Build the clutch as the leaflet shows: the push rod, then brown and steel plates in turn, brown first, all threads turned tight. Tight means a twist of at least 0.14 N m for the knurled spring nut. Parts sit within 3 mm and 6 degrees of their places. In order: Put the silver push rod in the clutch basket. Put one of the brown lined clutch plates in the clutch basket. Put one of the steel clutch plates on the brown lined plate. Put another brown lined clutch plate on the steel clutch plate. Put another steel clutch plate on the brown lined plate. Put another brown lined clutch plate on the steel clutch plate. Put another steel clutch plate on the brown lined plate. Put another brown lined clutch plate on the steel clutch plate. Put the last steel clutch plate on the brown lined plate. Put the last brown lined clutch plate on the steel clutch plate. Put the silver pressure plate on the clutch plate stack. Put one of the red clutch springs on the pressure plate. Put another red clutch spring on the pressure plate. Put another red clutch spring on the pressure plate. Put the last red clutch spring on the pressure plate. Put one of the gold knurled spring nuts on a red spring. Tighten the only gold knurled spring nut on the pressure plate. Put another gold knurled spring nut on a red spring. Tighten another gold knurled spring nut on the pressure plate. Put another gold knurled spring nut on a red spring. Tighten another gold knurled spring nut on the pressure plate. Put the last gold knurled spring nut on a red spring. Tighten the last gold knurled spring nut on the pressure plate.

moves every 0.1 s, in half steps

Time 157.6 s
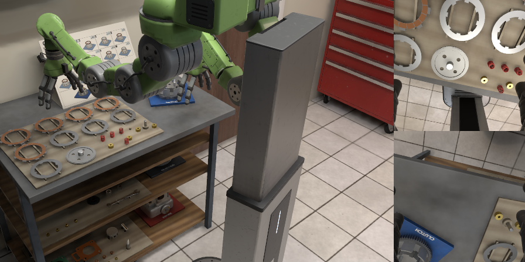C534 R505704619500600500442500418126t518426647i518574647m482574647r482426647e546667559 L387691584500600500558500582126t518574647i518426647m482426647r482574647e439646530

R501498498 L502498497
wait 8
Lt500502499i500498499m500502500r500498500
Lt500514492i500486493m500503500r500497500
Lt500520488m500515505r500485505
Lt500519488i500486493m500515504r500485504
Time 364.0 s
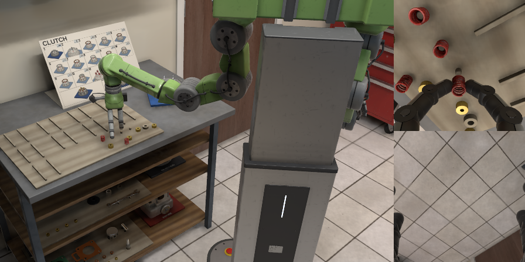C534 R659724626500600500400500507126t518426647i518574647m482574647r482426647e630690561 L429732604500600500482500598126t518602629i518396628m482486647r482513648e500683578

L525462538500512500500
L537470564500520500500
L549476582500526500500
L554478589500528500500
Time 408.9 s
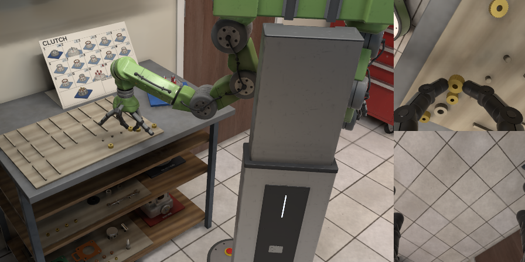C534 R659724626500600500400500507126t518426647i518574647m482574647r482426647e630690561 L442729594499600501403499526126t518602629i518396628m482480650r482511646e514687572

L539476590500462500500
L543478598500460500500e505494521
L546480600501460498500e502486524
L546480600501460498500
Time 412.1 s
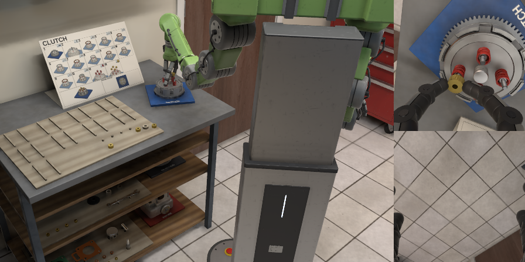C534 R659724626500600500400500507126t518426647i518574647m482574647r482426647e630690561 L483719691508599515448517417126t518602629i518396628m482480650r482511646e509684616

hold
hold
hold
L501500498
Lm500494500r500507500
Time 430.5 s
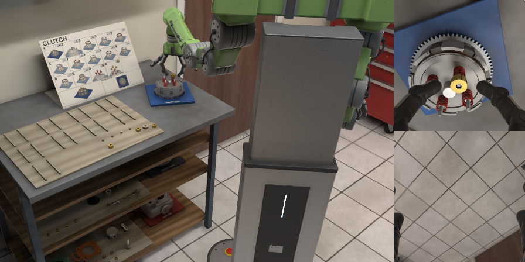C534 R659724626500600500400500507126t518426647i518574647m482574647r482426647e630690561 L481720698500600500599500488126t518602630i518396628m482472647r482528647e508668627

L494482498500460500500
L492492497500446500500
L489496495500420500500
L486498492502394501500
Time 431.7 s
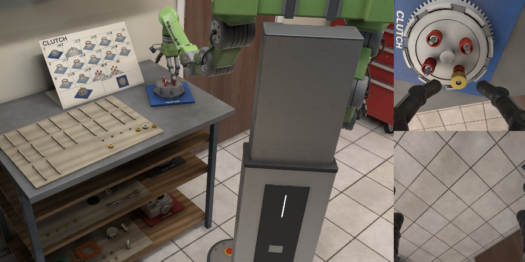C534 R659724626500600500400500507126t518426647i518574647m482574647r482426647e630690561 L476718692500600500456500590126t518602630i518396628m482472647r482528647e507674623

L515498483500378500500
L517498487500378500500
L519498491500376500500
L519498494500376500500
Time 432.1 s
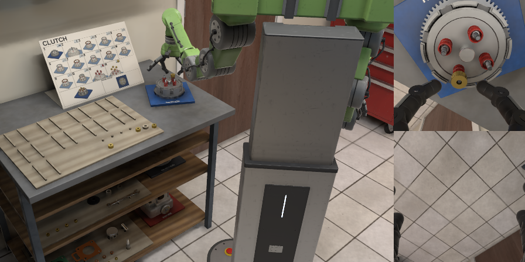C534 R659724626500600500400500507126t518426647i518574647m482574647r482426647e630690561 L480718690499600500401499513126t518602630i518396628m482472647r482528647e508678621

L518498499500378500500
L518498503501378498500
L517498507501378498500
L516498509501376498500
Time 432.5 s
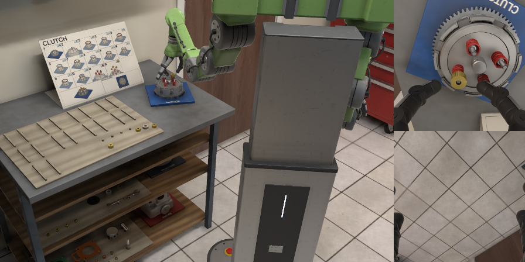C534 R659724626500600500400500507126t518426647i518574647m482574647r482426647e630690561 L483718691500600500426500432126t518602630i518396628m482472647r482528647e510680622

L512498514500376500500
L509498514500378500500
L505498516501378498500
L501498516501376498500
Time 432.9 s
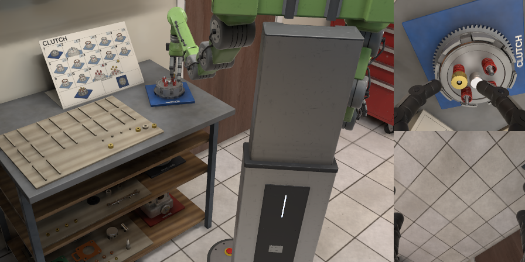C534 R659724626500600500400500507126t518426647i518574647m482574647r482426647e630690561 L485718694500600500505500400126t518602630i518396628m482472647r482528647e510678625

L497498515500376500500
L495498514502378501500
L492500511502392501500
L490502507502410501500
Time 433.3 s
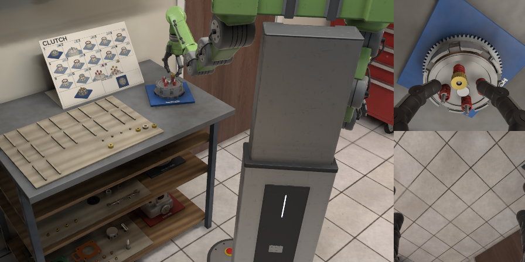C534 R659724626500600500400500507126t518426647i518574647m482574647r482426647e630690561 L484719697500600500570500429126t518602630i518396628m482472647r482528647e509676627

L493508502502446501500
L498512499
L502510497
hold
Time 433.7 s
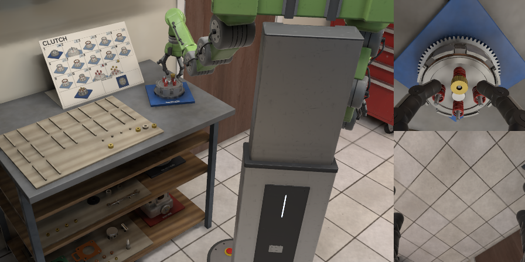C534 R659724626500600500400500507126t518426647i518574647m482574647r482426647e630690561 L483721698499600500585501448126t518602630i518396628m482472647r482528647e509676627

L501498498501500498500
hold
L501498498500500500500
Lm500508500r500491500
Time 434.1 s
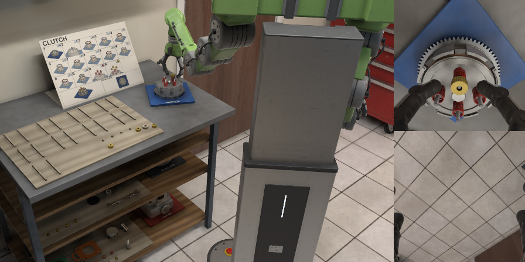C534 R659724626500600500400500507126t518426647i518574647m482574647r482426647e630690561 L483721698500600500585500448126t518602630i518396628m482472647r482528647e509676627

Lm500507501r500492501
Lm500507501r500492501
Lm500508500r500491500
Lm500509499r500492499
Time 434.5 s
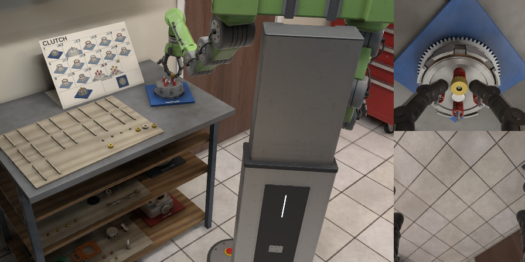C534 R659724626500600500400500507126t518426647i518574647m482574647r482426647e630690561 L483721698500600500585500448126t518602630i518396628m482481647r482518648e509676627

hold
Lr500494498
Lm500507499r500491497
Lm500510498r500488496
Lt500501499m500511497r500487495
Lm500513496r500487495
Lm500513495
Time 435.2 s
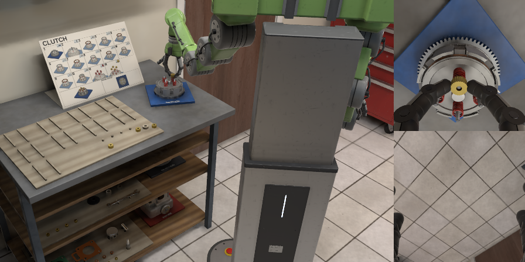C534 R659724626500600500400500507126t518426647i518574647m482574647r482426647e630690561 L483721698500600500585500448126t518602629i518396628m482485648r482516647e509676627

Lr500487495
L501498496500506500500
L505496494500534500500
L510496490500566500500
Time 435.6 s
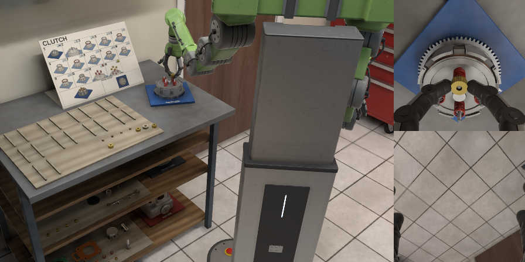C534 R659724626500600500400500507126t518426647i518574647m482574647r482426647e630690561 L483721698500600500580500440126t518602629i518396628m482485648r482516647e509676627

L511498485500596500500
L509498481500614500500
L505498479500622500500
L504496478499622502500
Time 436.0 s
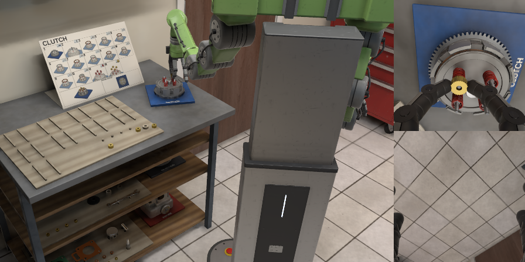C534 R659724626500600500400500507126t518426647i518574647m482574647r482426647e630690561 L485721695500600501517501401126t518602629i518396628m482485648r482516647e510679624

L498498479499622502500
L495498479497622500500
L491496481498624499500
L489498485498622499500
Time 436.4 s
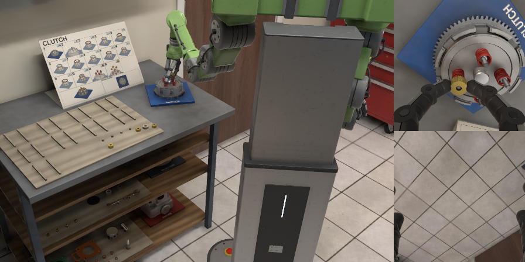C534 R659724626500600500400500507126t518426647i518574647m482574647r482426647e630690561 L484721691500600500436500423126t518602629i518396628m482485648r482515647e510680622

L484498488500622500500e492502497
L484498491499622502500e494502498
L484498495499624502500e494496501
L483496500500624500500e493490502
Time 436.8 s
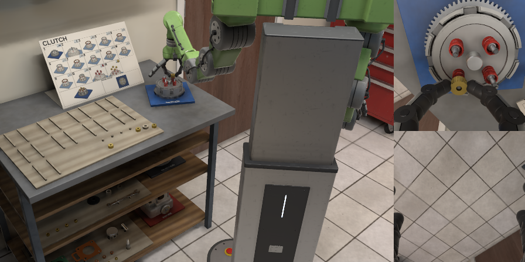C534 R659724626500600500400500507126t518426647i518574647m482574647r482426647e630690561 L481721690500600500400500500126t518602629i518396628m482485648r482515647e509680621

L483498503500622500500e491488506
L485498507500622500500e493488507
L487496511502622501500e492488511
L491496513502622501500
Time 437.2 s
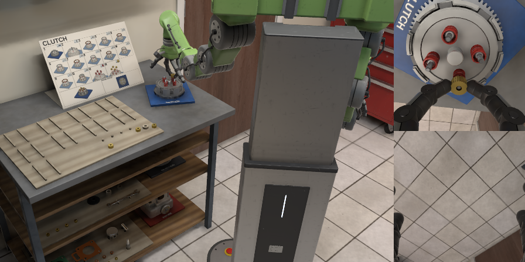C534 R659724626500600500400500507126t518426647i518574647m482574647r482426647e630690561 L477721691500600500428500569126t518602629i518396628m482485648r482515647e507678623

L494498515502622501500
L498498516500622500500
L501496516500622500500
L507496515502624501500
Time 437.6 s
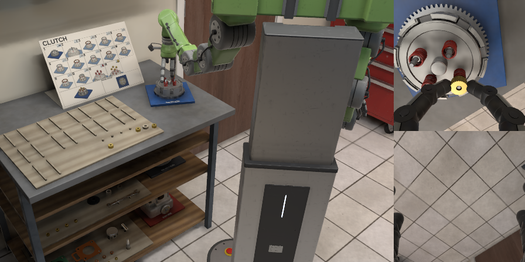C534 R659724626500600500400500507126t518426647i518574647m482574647r482426647e630690561 L476721695500600499517501599126t518602629i518396628m482485648r482515647e506674626

L511498513502624501500
L513498512500622500500
L516496509500620500500
L518496506501620498500
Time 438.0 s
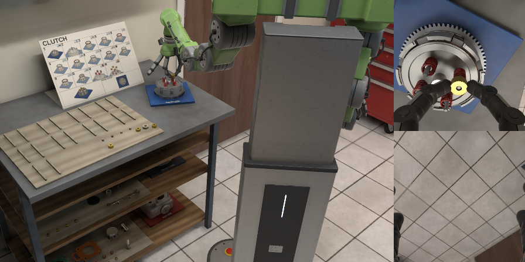C534 R659724626500600500400500507126t518426647i518574647m482574647r482426647e630690561 L478721698500600499586501550126t518602629i518396628m482485648r482515647e507671627

L516498502500608500500
L516498499500588500500
L510496497500552500500
L505498496501520498500
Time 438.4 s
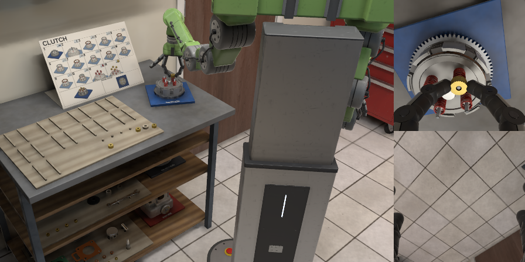C534 R659724626500600500400500507126t518426647i518574647m482574647r482426647e630690561 L481721699499600500600501491126t518602629i518396628m482485648r482515647e508671627

hold
L500496497500500500500
hold
hold
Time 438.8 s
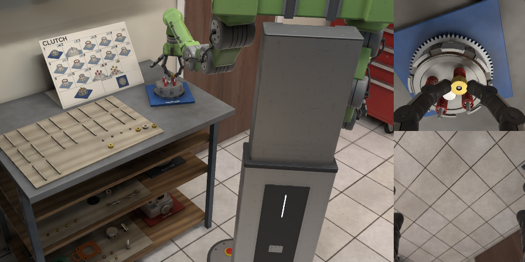C534 R659724626500600500400500507126t518426647i518574647m482574647r482426647e630690561 L481721699500600500599500489126t518602629i518396628m482485648r482515647e508670627

Lm500492500r500508500
Lm500494499r500506499
Lr500506499
L502498497m500493500r500508500
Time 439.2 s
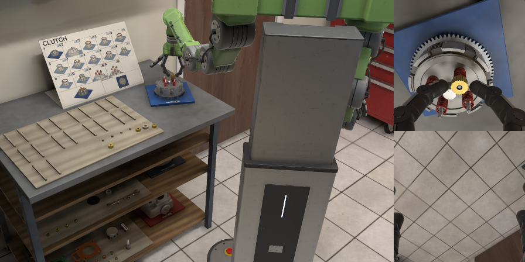C534 R659724626500600500400500507126t518426647i518574647m482574647r482426647e630690561 L481721699500600500599500489126t518602629i518396628m482480647r482521646e508670627

Lm500492500r500508500
Lr500506500
Lm500496500
hold
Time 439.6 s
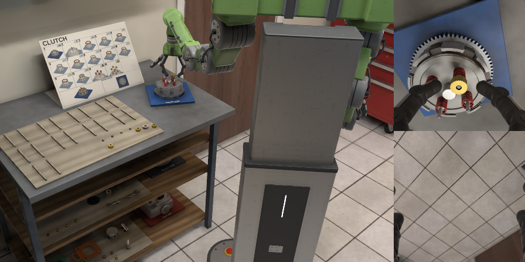C534 R659724626500600500400500507126t518426647i518574647m482574647r482426647e630690561 L481721698500600500599500489126t518603629i518396628m482472647r482528646e508670627

hold
L500486497500488500500t500499501
L497478498500472500500
L494480498500460500500
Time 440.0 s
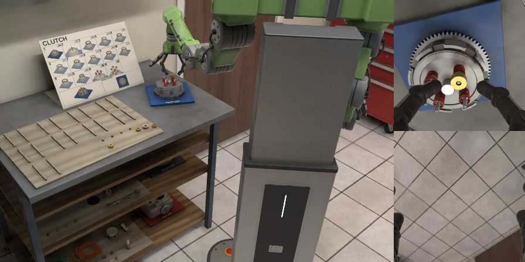C534 R659724626500600500400500507126t518426647i518574647m482574647r482426647e630690561 L481719699500600500600500498126t518602629i518396628m482472647r482528646e508670627

L492492497500448500500
L489498495500420500500
L486498492500394500500
L487498488502382501500
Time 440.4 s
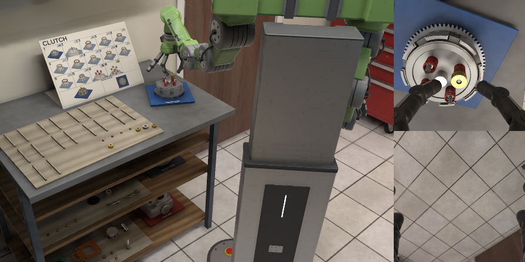C534 R659724626500600500400500507126t518426647i518574647m482574647r482426647e630690561 L478718698500600500581500559126t518602630i518396628m482472647r482528646e507670628

L489498485502378501500
L493500480500378500500
L494496481500378500500
L498498479500378500500
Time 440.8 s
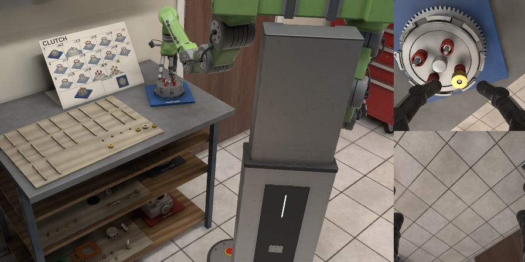C534 R659724626500600500400500507126t518426647i518574647m482574647r482426647e630690561 L476718694500600500507500600126t518602630i518396628m482472647r482528646e506673625

L502498480500378500500
L507500480500378500500
L510498483500378500500
L515498486500378500500
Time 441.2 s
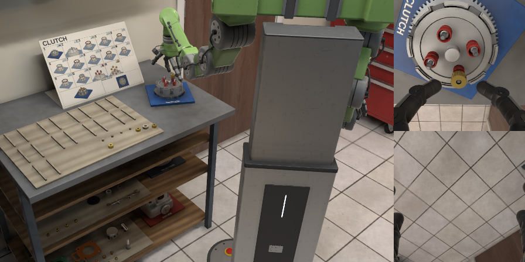C534 R659724626500600500400500507126t518426647i518574647m482574647r482426647e630690561 L477718691500600501436499577126t518602630i518396628m482472647r482528646e507677623

L517498487498378499500
L519498491498378499500
L519498494500378500500
L520500500500378500500
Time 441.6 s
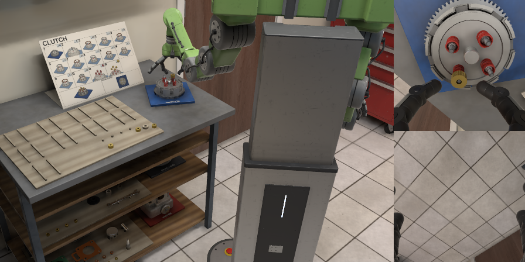C534 R659724626500600500400500507126t518426647i518574647m482574647r482426647e630690561 L481718690500600500400500501126t518602630i518396628m482472647r482528646e509679622

L519498501500378500500
L517496507500378500500
L516498509500378500500
L511498513500378500500
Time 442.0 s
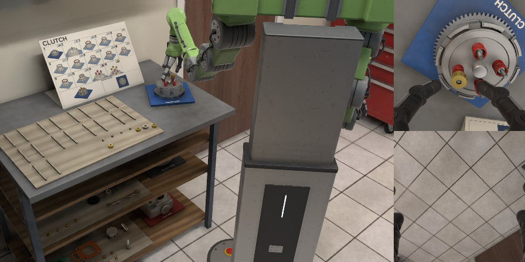C534 R659724626500600500400500507126t518426647i518574647m482574647r482426647e630690561 L484718691499600499444499417126t518602630i518396628m482472647r482528646e510680623

L509498514503378500500
L505498516503378500500
L501498516500378500500
L497496515500376500500
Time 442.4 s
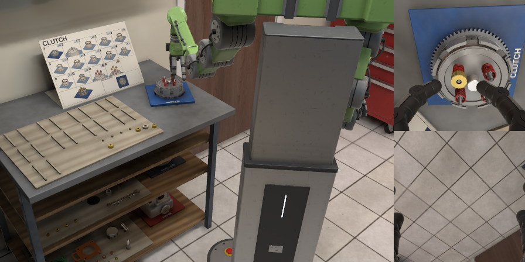C534 R659724626500600500400500507126t518426647i518574647m482574647r482426647e630690561 L485718695500600499527499404126t518602630i518396628m482472647r482528646e510678626

L493498512502380501500
L492500511502392501500
L491504509503410500500
L495510504503446500500
